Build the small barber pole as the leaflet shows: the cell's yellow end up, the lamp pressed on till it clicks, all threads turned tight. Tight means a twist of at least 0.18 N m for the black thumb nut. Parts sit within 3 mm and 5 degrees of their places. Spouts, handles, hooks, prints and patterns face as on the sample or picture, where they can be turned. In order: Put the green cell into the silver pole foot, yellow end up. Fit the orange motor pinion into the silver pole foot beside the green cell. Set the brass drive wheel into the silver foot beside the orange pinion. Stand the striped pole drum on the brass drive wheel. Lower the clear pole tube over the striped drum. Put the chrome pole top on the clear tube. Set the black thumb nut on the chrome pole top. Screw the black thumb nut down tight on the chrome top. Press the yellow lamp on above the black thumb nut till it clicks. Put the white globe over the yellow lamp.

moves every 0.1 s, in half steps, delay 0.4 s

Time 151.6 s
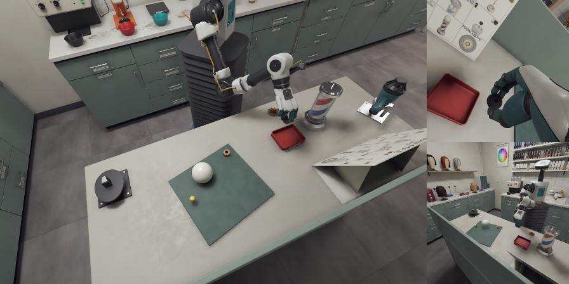C556 R574664394500600500539500408022t515529624i524566625m507565625r490543556l478542551e516669449

R599412559498454500500
R597426573500456498500
R597444582500458498500
R584476578500462498500
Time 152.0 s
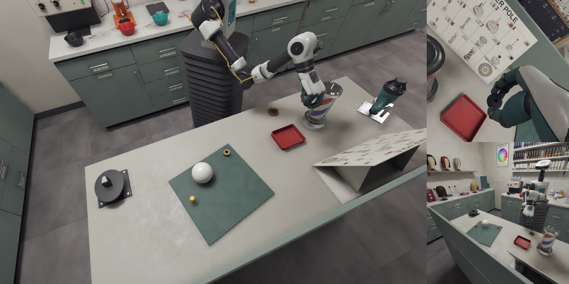C556 R594647399499600500562501422022t515529624i524566625m507565625r490543556l478542551e538656453

R566506568500470498500
R537534542502480499500
R517542523500488498500
R504532507
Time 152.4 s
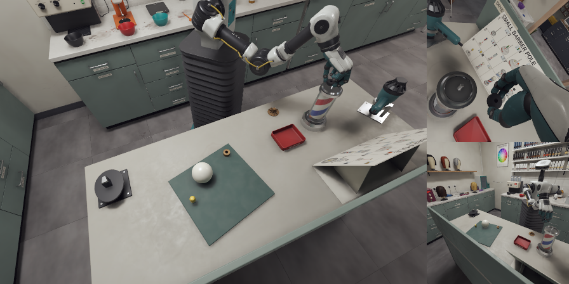C556 R614632412499600499583501445022t515529624i524566625m507565625r490543556l478542551e554641460

hold
hold
hold
R499498504
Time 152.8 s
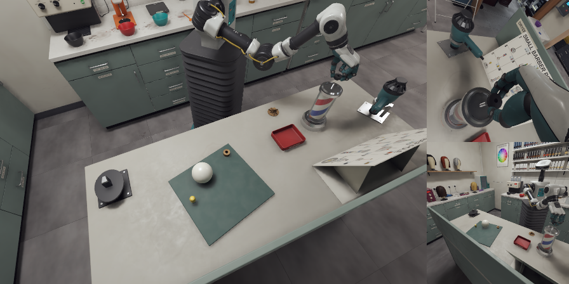C556 R624637421499600500591501459022t515529624i524566625m507565625r489543556l478542551e556641466

R497502503
R497506503
R497508503
R497508503
R499508504
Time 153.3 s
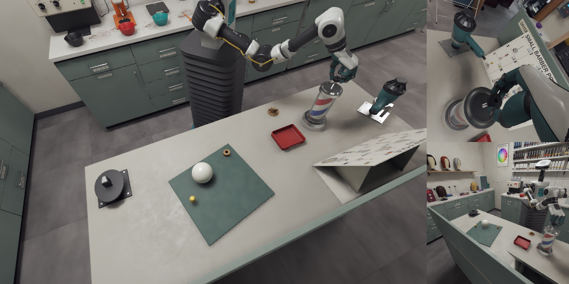C556 R624639422500600500591500459022t515529624i524566625m507565625r489543556l478542551e556643467

R499508504
R499508504
R497510503
R499496504t502512496i498491497m499495498
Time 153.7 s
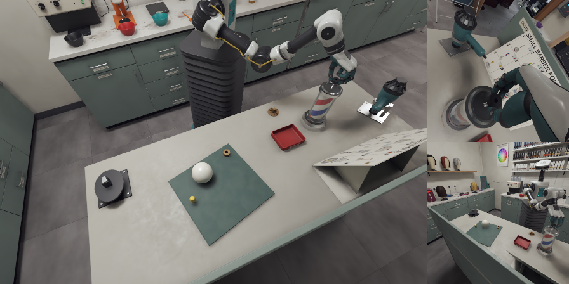C556 R624641422500600500591500459022t515529624i524566625m507565625r489543556l478542551e555644467

hold
R499488504
hold
hold
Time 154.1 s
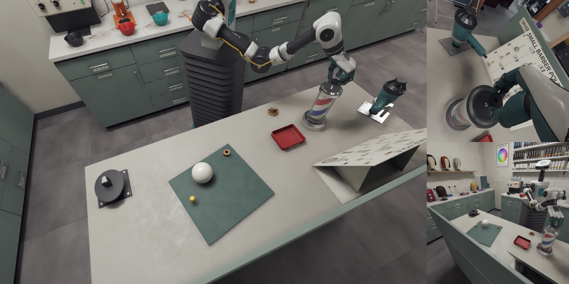C556 R624642422500600499591499459021t515529624i524566625m507565625r489543556l478542551e554645467

hold
R500498502
R500498500
R500498500
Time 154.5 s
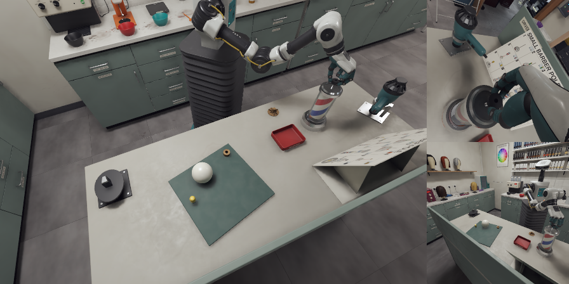C556 R624642422500600500591500459021t516528624i523565625m506564625r490543556l478542551e555645467

hold
R501498504
R501498506
hold
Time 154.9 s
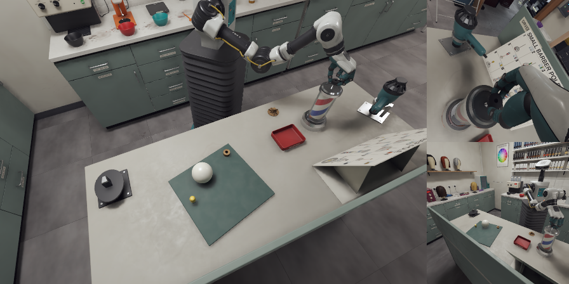C556 R624642421500600500591500459021t516528624i523565625m506564625r490543556l478542551e555645467

R498496508
hold
R496496507
R495498505
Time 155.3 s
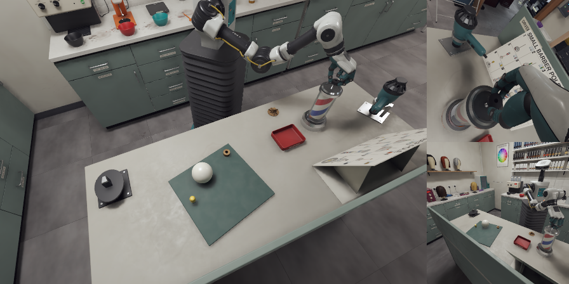C556 R624642422500600500591500459021t516528624i523565625m506564625r490543556l478542551e555645467

R495498505
R495498503
R494498501
hold
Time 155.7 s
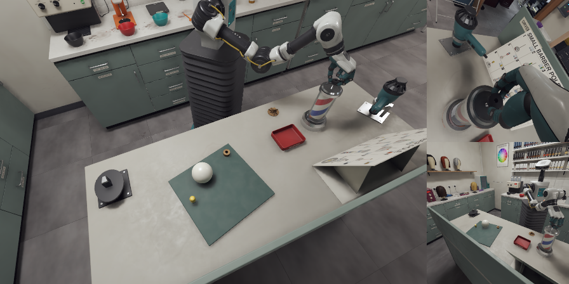C556 R624642422500600500591500459021t515529624i523566625m506565625r489543556l478542551e555645468

R496500499
R500500500
R500500498
R502500500t501512498
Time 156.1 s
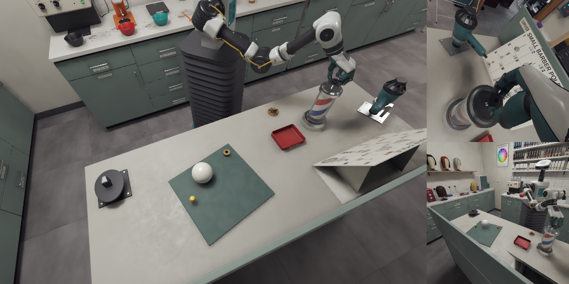C556 R624642422500600500591500459021t515529624i523566625m506565625r490543556l478542551e555645467

R501500504
R498498508500500500500
R499502506
R499502504
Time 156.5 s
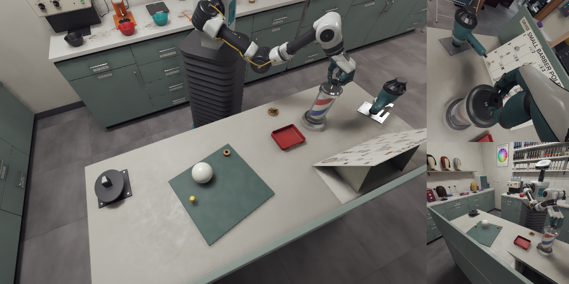C556 R624643421500600500591500459021t516529624i523566625m506565625r490543556l478542551e554645467

hold
hold
hold
hold
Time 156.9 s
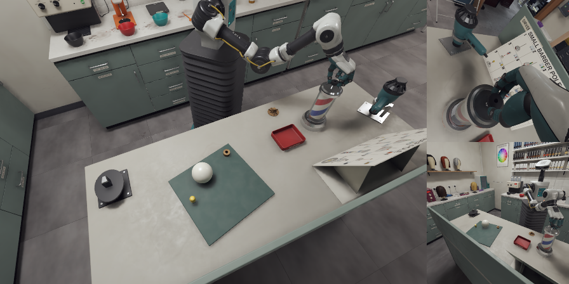C556 R624643422500600500591500459021t515529625i523566625m506564625r489543556l478542551e554646467

hold
R497498503
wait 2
R500500502
R500502500
R498506500
R498506500
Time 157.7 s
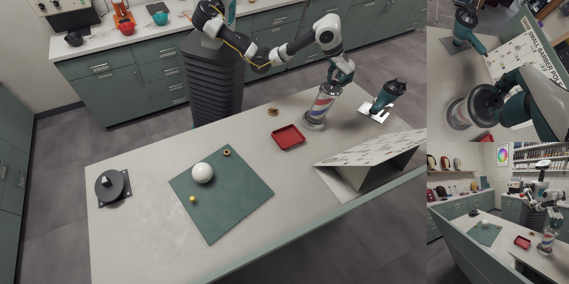C556 R624644422500600500591500459021t515529625i523566625m506565625r489543556l478542551e554646467

R500508502
R500506502
R500506502t500513496m501496499
R500506502
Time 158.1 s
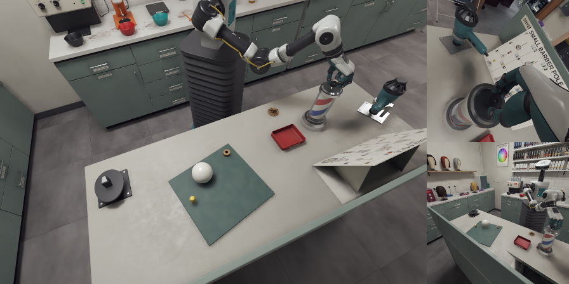C556 R624645421500600500591500459021t515529625i523566625m506564625r490543556l478542551e554647467

R500506502
hold
R500496502
hold
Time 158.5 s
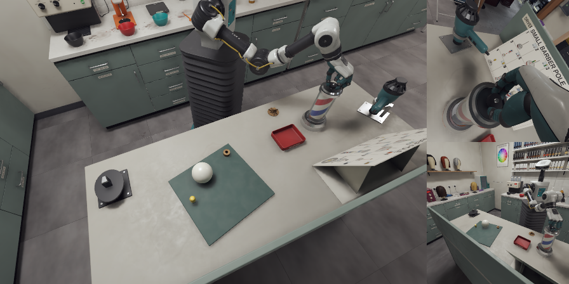C556 R624647421500600500591500459021t515528624i523565625m506564625r489543556l478542551e553648467

R500498502
hold
hold
hold
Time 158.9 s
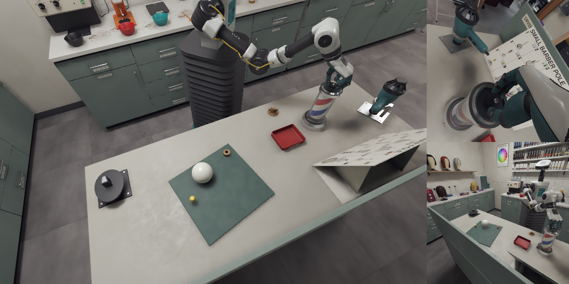C556 R624647421500600500591500459021t515528624i523565625m507564625r489543556l478542551e553648467

R500496502500514500500
R500494502500534500500t501515496i499490498
R501494502500560500500t501516495m500495498
R501496502500584500500
R501496502498596500500i498491497
R500496502498598500500
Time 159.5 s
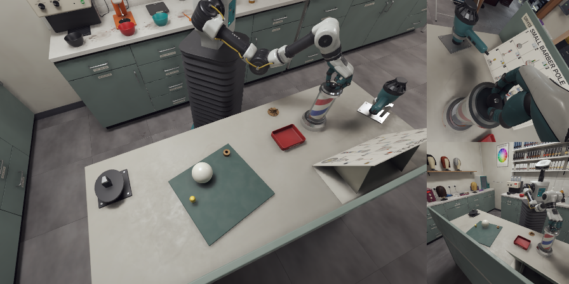C556 R624647421500600500590500456021t515528624i523565625m507564625r490543556l478542551e553648468

R500496502498598500500t505517495
R500496502500598500500
R501494502500594502500
R502496500500586502500t505516496i499492498
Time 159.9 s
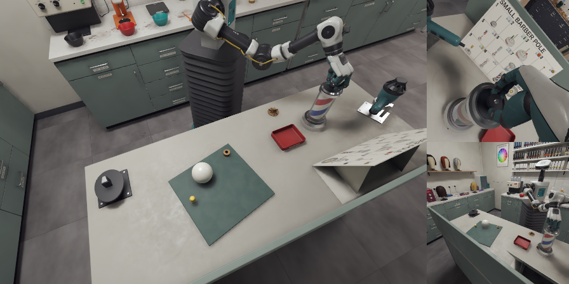C556 R624647421500600501557501418021t513528624i524564625m507564625r490543556l478542551e557646476

R502496500498572500500t502508498i499496499m500498499
R500494500498556500500t500499500i500501500m500501500
R500496502500524500500t501498500i500502500m500502500
R500496502502488500500t502496500i500505500m500504500
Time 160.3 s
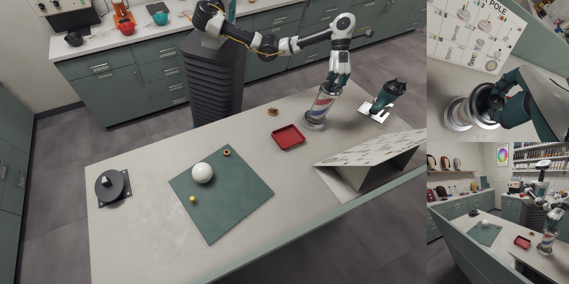C556 R624647421500600501493501400021t513528624i523564625m507564625r489543556l478542551e563635479

R497498503500454498500
R497496503500432498500
R497496505500418500500m500502500r500499502l500499502
R497494503500406500500t501500500i500501500r500499504l500499503
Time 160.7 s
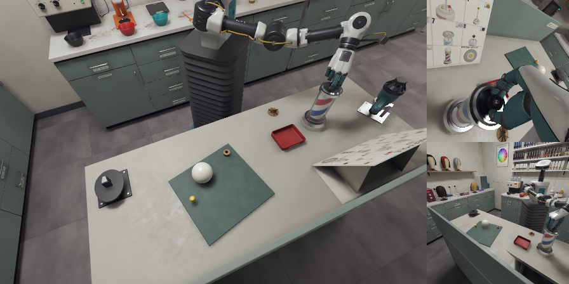C556 R625647421500600500457499410025t512525624i523565625m507566625r489543556l478542551e566622477

R497496503500396500500r501497505l501498506
R498496501498392500500t501500500i500501500r500499506l501499504
R498498501498390500500l500500502
R498496501498390500500r500501503l500500502
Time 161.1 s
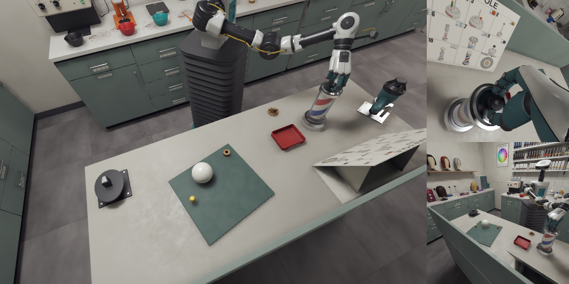C556 R625647421500600501497501400031t513523624i523569625m507569625r490542556l478541551e563636479

R498496501500388500500r500500502
R500496502500388500500r500500502
R500496502500390500500l501500501
R497496503500388500500
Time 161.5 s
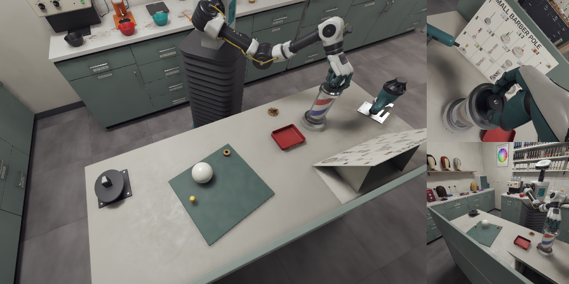C556 R624647421500600500565500424032t514523624i523570625m507570625r490540563l478540556e557647475

R497496503502392500500l500500501
R498494501502404500500
R500494502502416500500l500499501
R499496504502426500500t501504500i500496500m499496500
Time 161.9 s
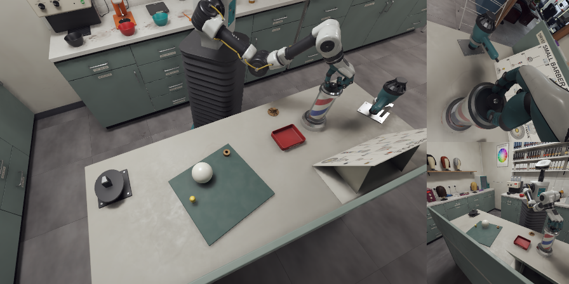C556 R624647421500600499600500492032t514523624i523570625m507570625r490540566l478540558e551646461

R499496504500438500500
R497496503500458498500i500496500m500496500
R497496503500492500500t500503500i500501500m500496500
R495496503500528500500t500500501i500499500m500501500
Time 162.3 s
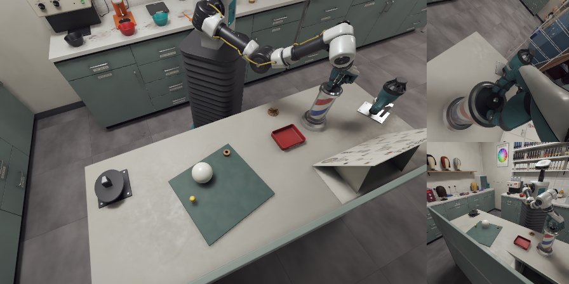C556 R624647421500600500583500556032t514523624i523570625m507570625r490541566l478539559e552632451

R495496503498554500500t500505499i500497499m500498499r500500499l501501499
R495498503500570500500t501508498i499495499m500497499r500500497l501500497
R499498504500580500500t501509497i499494498m500495498l501500497
R499498506500592500500t501509497i499493498m500495498r500500497l501500497
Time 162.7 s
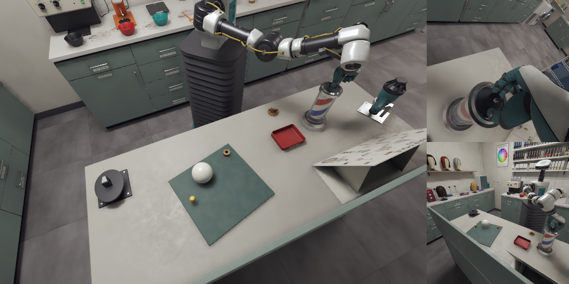C556 R625647421500600501563500578026t515526624i524568625m506566625r490540566l478539560e555619450

R501496506500602500500t502511497m500495498r500500497l501500497
R501496506500610500500t503513497i499493499
R501496504500610500500r500500497l500500498
R501496504500610500500t503515496i499492498m500494498l500500498
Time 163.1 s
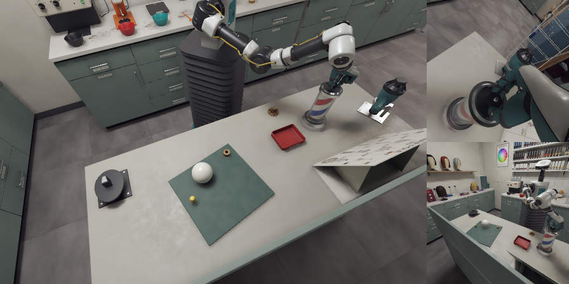C556 R624647421500600500590500543022t515529623i524567625m506565625r490540564l479539557e551636452

R503496505500610502500t504515496r500501497l500501498
R503496505500610502500
R503496503498610501500
R503496503498610501500m499495499r500501498l500501499
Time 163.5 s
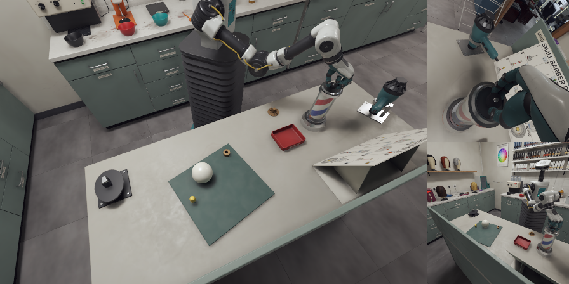C556 R624647421500600501596500471021t514529624i524566625m506564624r490540560l479539554e552647464

R503496503500608502500
R504496501500602502500
R504496501500594502500t505515496i499494499r499501499l500501500
R502496500500576502500t503507498i500497499m500498499r500501500
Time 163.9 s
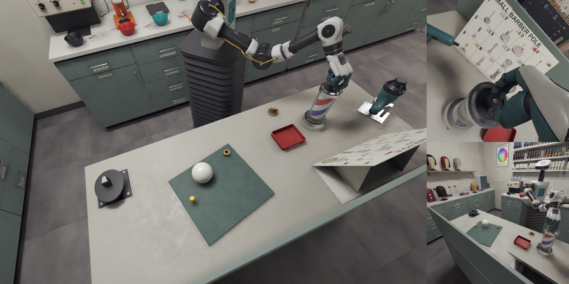C556 R624647421501600501549501413020t513529624i524565625m506563624r490541558l479540552e558645477

R501496502500560502500t500499500i500501500m500501500r500499500l500499500
R500498500500536500500t500497500i500503500m500502500r500499500l500499500
R500496502t502496500i500505500m500504500
Ri500502500
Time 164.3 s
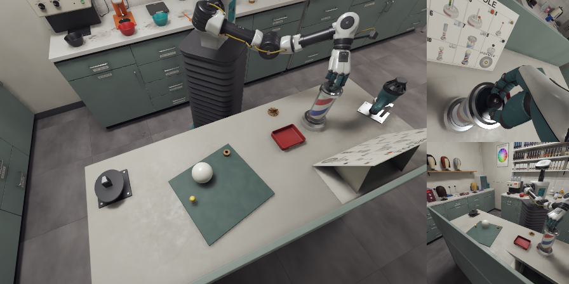C556 R624647421501600500481501402020t513529624i524565625m506563625r490542556l478541551e564632478

hold
Rm500502500r500500502l501500501
Rt501499500i500501500m501502500r500499504l501499503
Rm501502500r500501505
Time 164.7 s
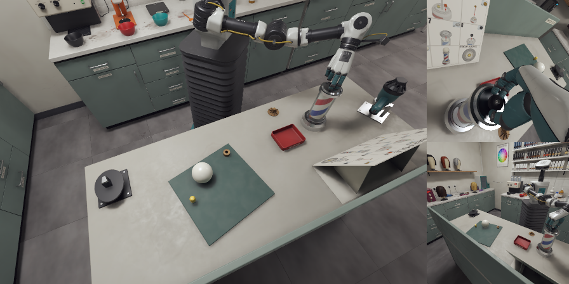C556 R625647421501600500453500412028t512524624i524568625m505566625r490541556l478541551e566621477

Rt501499501i500502501r500499505l500499505
R497496503r500499504
Ri500501500r500499503l500500504
Rm500501501r500500502
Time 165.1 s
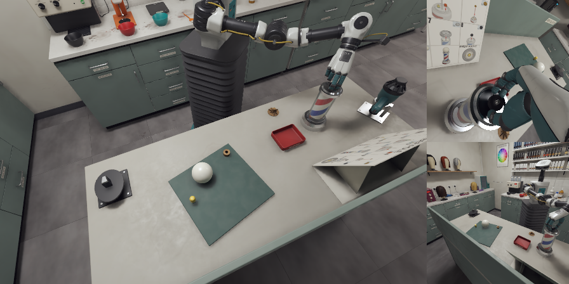C556 R625647421500600500453500412030t513523624i524569625m506569625r490541558l478540552e566621477

Rr500500502
Rl501500501
R497498503500496500500
R497498503500480500500
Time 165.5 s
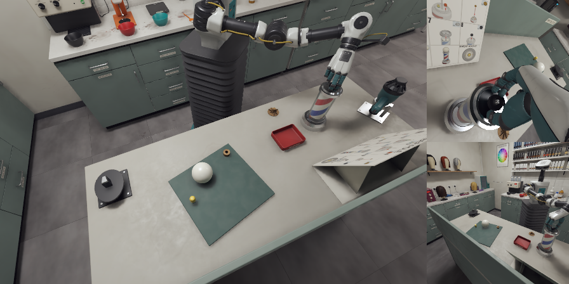C556 R625647421500600500453500412033t514522625i524571626m506570625r490540564l478539558e566621477

R497498503500460500500
R497496503500438500500
R497496503500424500500
R497496503498410500500
R498496501498400500500
